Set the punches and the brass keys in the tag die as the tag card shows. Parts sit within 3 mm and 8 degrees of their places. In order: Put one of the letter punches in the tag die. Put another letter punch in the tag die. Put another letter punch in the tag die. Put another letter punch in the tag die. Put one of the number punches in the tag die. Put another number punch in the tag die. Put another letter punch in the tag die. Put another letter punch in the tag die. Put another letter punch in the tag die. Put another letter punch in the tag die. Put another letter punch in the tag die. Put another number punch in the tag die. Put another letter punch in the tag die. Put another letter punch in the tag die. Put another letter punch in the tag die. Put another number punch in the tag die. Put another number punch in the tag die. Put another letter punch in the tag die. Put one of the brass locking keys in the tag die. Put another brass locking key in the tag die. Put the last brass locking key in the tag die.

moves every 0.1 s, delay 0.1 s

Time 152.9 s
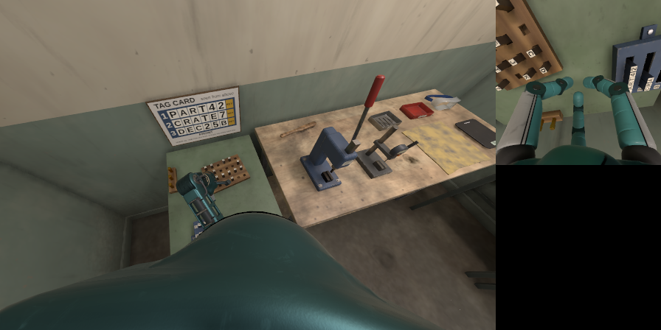C558 R462682327491600499451494413020t500482652i515509653m484510653e497644262

R500500543501537502500
R500500539502534501500
R500500535502531501500
R500500532502529501500
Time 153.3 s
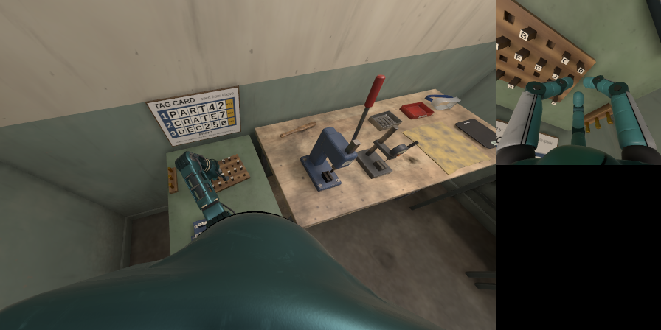C558 R462682348490599507410493458020t500482652i515509653m484510653e486634283

R500501528502525501500
R500503524501521501500
R500505521501518501500
R500507516501514500500
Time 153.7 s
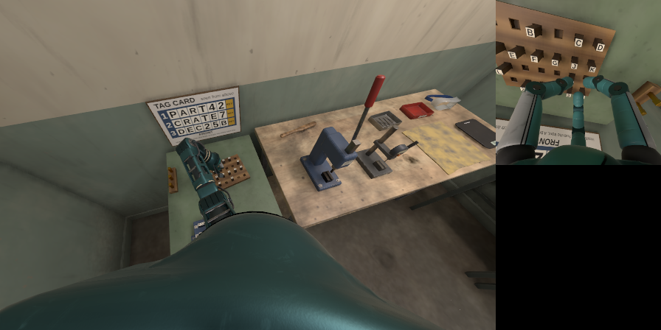C558 R462683359491599512401492489020t500482652i515509653m484510653e483626293

R500508510501510500500
R500508505
R500506502500502500500
R499503501
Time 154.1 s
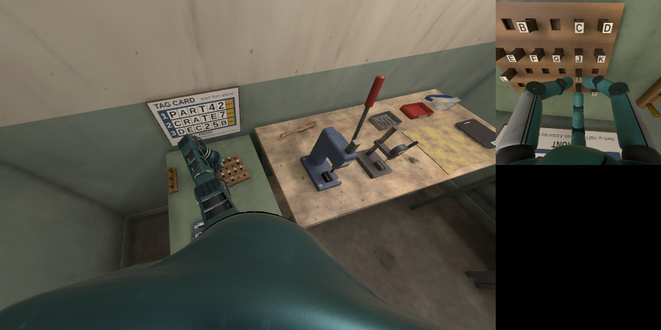C558 R462687364493599514400492505020t500482652i515509653m484510653e480619300

hold
hold
hold
R500504500
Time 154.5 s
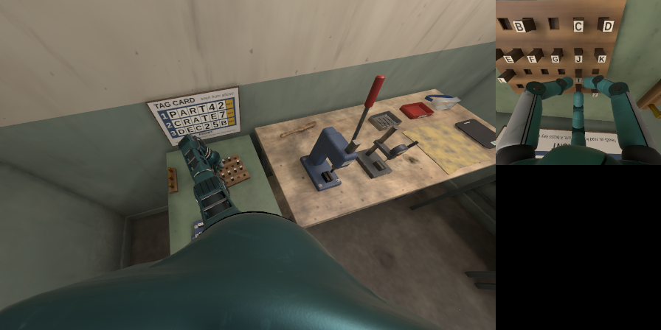C558 R462687364493599514400492506020t500482652i515509653m484510653e480619300

R500507500
R500510500500499501500
R500511500
R500510500
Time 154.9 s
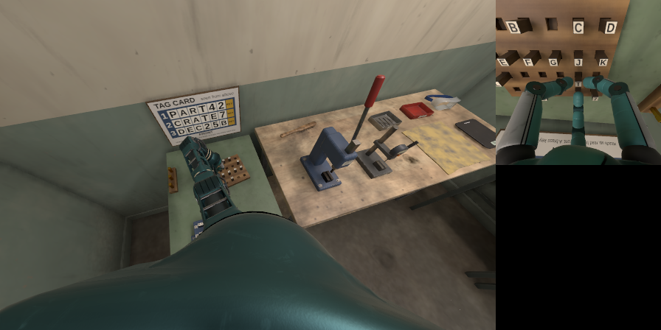C558 R462691364492599514400492505020t500482652i515509653m484510653e480618300

R500507501t500503500i497498500m503498500
R500505501t500505500i495497500m505497500
R500503500
R500502500t500505500i495497500m506497499
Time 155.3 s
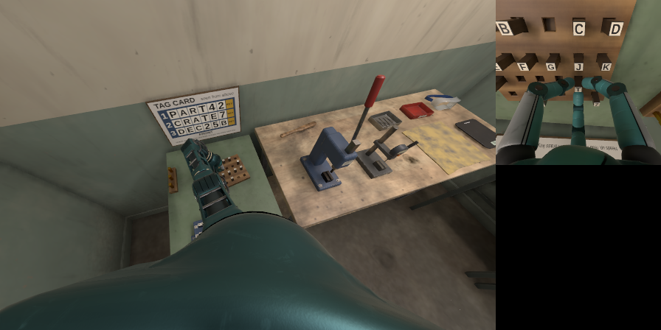C558 R462694364492599514400492505014t500485652i513507653m486508653e479617301

Rt500499500i500500499m503498499
Rt500504498i495497497m505497497
Rt500507496i490494494m509495495
Ri491494495m508496496
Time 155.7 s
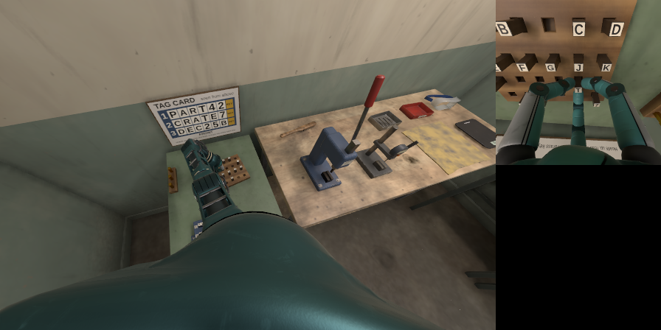C558 R462694364492599514400492505011t500486652i512507653m489506652e479617302

hold
R500497500t500506498i493495496m506497497
R500493500t500505498i493496497m505497497
R500488500i494496497
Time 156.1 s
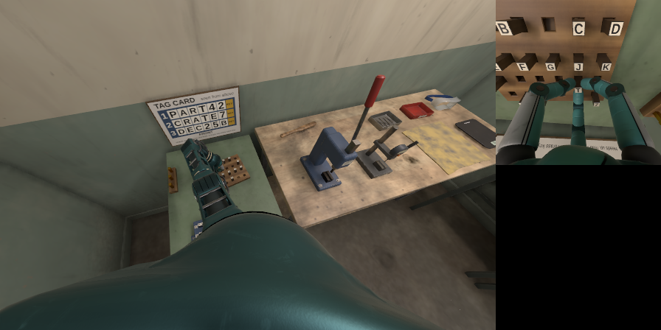C558 R462693364492599514400492505010t500486652i512507652m489506652e479617302

R500481500i494496497m504497498
R499474497500497500500i494496497
R498468491500492500500i494496497m504498498
R496472480500482499500i494495497
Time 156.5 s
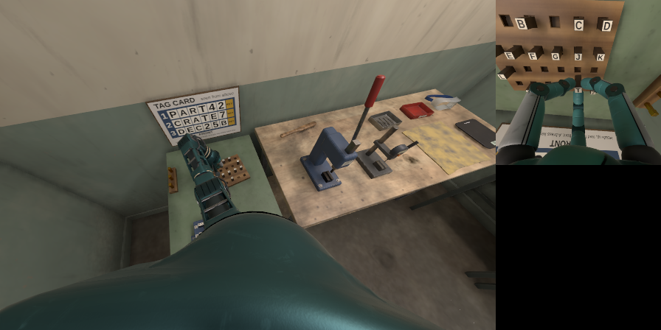C558 R462684363492599514400492502011t500486653i512507653m489506652e480620299

R494483467499470499500i494495496m505497497
R493493459499462499500t500506497i493494496
R492498456499459499500i493494496m506496497
R491501457499459499500i493494496
